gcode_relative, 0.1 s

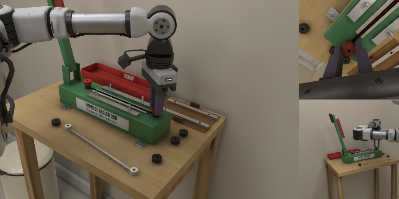R 688 -73 90, 1 0 -100, 67 74 0, 23. Base. Camera 76 -327 487, 79 36 -49, 43 -90 5

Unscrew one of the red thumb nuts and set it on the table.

G91 G1 X0.0 Y0.0 Z0.0 A0.0 B0.0 C8.7 S0.0
